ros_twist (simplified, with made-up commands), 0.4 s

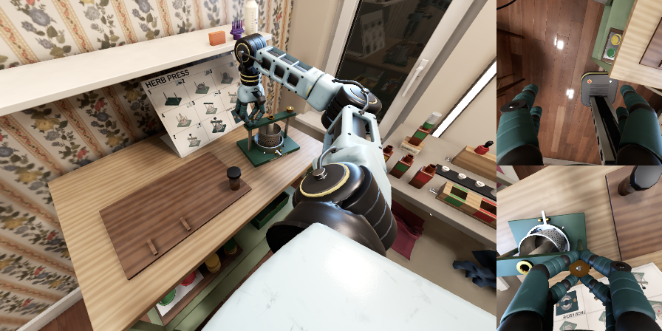R 419 -554 167, 0 0 -100, 53 85 0, 0, tips 19 -7 130, 19 8 130, -19 8 129, -19 -8 130. L 387 240 246, 0 0 -100, 0 -100 0, 112, tips 19 66 131, 19 -66 131, -19 -66 131, -19 66 131. Base. Head -56 47. Camera 98 -67 550, 38 -57 -73, -83 -56 0

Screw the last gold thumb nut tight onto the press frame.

right_twist: {linear: {x: 0.000, y: 0.000, z: 0.000}, angular: {x: 0.01, y: -0.01, z: -1.39}}
right_gripper: {position: 0.005}
right_thumb: {thumb_x: 0.002, thumb_y: -0.034, thumb_z: 0.008}
right_index: {index_x: 0.000, index_y: 0.042, index_z: 0.012}
right_middle: {middle_x: 0.000, middle_y: 0.039, middle_z: 0.012}
right_ring: {ring_x: 0.000, ring_y: -0.042, ring_z: 0.014}
left_twist: {linear: {x: 0.000, y: 0.000, z: 0.000}, angular: {x: 0.00, y: 0.00, z: 0.00}}
left_gripper: {position: 0.112}
left_thumb: {thumb_x: 0.000, thumb_y: 0.000, thumb_z: 0.000}
left_index: {index_x: 0.000, index_y: 0.000, index_z: 0.000}
left_middle: {middle_x: 0.000, middle_y: 0.000, middle_z: 0.000}
left_ring: {ring_x: 0.000, ring_y: 0.000, ring_z: 0.000}
cmd_vel: {linear: {x: 0.000, y: 0.000}, angular: {z: 0.000}}
head: {pan: 0.00, tilt: 0.00}
